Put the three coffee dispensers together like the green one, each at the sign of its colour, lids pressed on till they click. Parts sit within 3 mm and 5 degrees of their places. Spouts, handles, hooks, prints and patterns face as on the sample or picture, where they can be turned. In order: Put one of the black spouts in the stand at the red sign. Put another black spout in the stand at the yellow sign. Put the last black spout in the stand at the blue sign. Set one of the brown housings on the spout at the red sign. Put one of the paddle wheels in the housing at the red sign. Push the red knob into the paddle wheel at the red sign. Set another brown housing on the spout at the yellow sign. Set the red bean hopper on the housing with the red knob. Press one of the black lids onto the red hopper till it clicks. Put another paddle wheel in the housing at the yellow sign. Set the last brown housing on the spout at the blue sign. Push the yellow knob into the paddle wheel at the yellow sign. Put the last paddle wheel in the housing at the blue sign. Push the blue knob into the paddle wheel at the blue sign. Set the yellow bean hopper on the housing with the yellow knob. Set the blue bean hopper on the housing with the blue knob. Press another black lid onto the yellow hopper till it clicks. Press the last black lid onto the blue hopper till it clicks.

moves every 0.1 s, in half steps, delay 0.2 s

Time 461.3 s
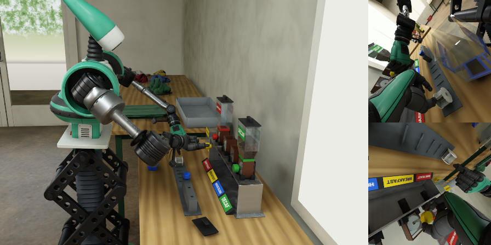C517 R528646623599499512490551586016t515525624i516566625m506545562r490542556l478542551e474608517 L496667656523597492486512598008t515469625i515437626m507456574r490460566l479461560e419582717

R504500500491498496500
R504500500487498495500
R504500500487498495500
R504500500489500496500 L500500500
R506498500489498496500
R506498500487498495500
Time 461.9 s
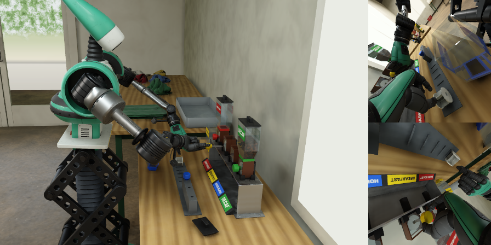C517 R529646623599497514490558581016t515525624i516566625m506545562r490542556l478542551e476607519 L496667656523597492486512598008t515469625i515437626m507456574r490460566l479461560e419582717

R506500500489498496500
R511500500493500497500
R517500500e510488508
R520498503
R520498503
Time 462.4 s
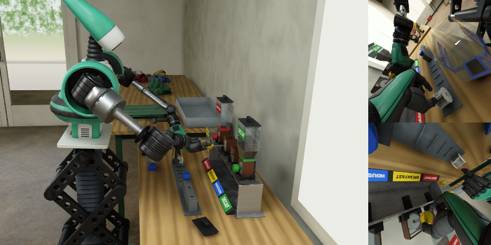C517 R531646623599495515492565576016t515525624i516566625m506545562r490542556l478542551e478604520 L496667656523597492486512598008t515469625i515437626m507456574r490460566l479461560e419582717

hold
R504500500
hold
hold
R510498502t502523494i503478493m500500502r500500501l500500501
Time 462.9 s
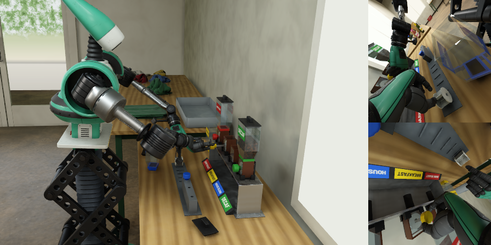C517 R534646623599495515492565576016t515525624i516566625m506545562r490542556l478542551e478603521 L496667656523597492486512598008t515469625i515437626m507456574r490460566l479461560e419582717

R521498501t504537485i506465484
R530498500t506545478i508457476m500500501
R537498499r500501500 L502500501
R539498500m500500499r500501499l501500499
R540498500t505542479i509456475
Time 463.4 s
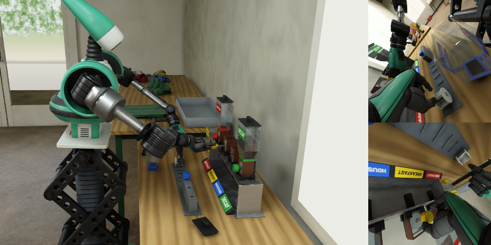C517 R537646624599496515491565576013t515527624i515566625m506545564r490542557l478542552e479603522 L496667656524597492486512598008t515469625i515437626m507456574r490460566l479461560e419582717

R539496500t505541480i509455475
R538496501
R538496501
R536496501
R528498500
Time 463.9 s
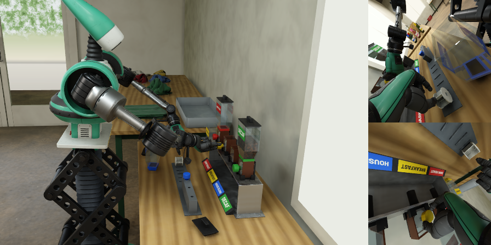C517 R544646624599496515491565576013t515529623i515568625m507545563r490543556l478542551e480602524 L496667656524597492486512598008t515469625i515437626m507456574r490460566l479461560e419582717

Rt505542479i509455476
hold
hold
R507498498t505539481i508457478m500500499
R496500499502502501500t504532487i507464484r500500499
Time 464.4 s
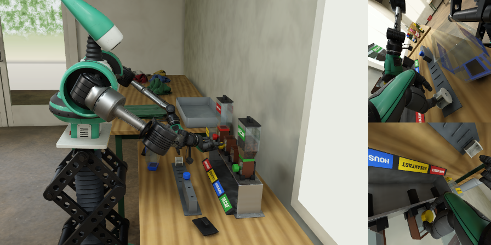C517 R545646624599496516491565576013t515529623i515568625m507545563r490543556l478542551e480602524 L496667656524597492486512598008t515469625i515437626m507456574r490460566l479461560e419582717

R496502499510500502500t503524492i505470490r500501499l500500499
R496502499520500503500t502517495i503478494
R496500499526500503500t502514496i503482495
R498500499527500502500t501511498i502488497
R501500498519500501500t500504499i501496499
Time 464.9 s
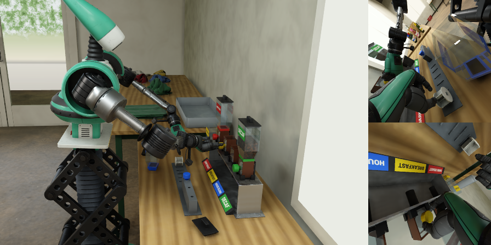C517 R545646624599496515490556582015t515526624i515567625m507545562r490544555l478542550e478605522 L497667657523597492486512598008t515469625i515437626m507456574r490460566l479461560e419582717

R501502498t500501500i500501500
R500500500t500500499i500501500
Rt500499500i500501500
Rt500498500i500502500
Rt500494500i500505500m500500502r500499501l500499501
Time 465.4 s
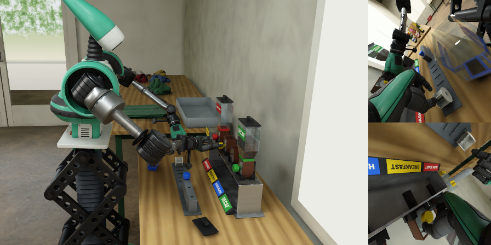C517 R544647624599495514490549587018t515524624i515569626m507545562r490544555l478542550e475608521 L496667657523597492486512598008t515469625i515437626m507456574r490460566l479461560e419582717

Rt500493500i500507499m500499506r500499503l501498505
Rt500495500i500505499m500499509r500498506l500499504
Ri500502500m500499507r500499504l501499506
Rm500500506r500498506
Rl501499504
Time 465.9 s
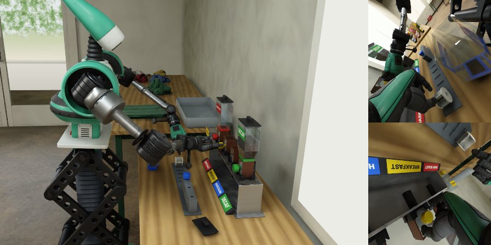C517 R544647624599495514490549587027t514518624i515576625m507543571r490542560l478540555e475608521 L496667656523597492486512598008t515469625i515437626m507456574r490460566l479461560e419582717

Rr500498503
Rr500500502l500500502
Rr500500502 L500502500
L502510501502500501500
R498500499 L503518499506502502500t500497500i501505500
R484500498e502496494 L503526499t500495500i501507500
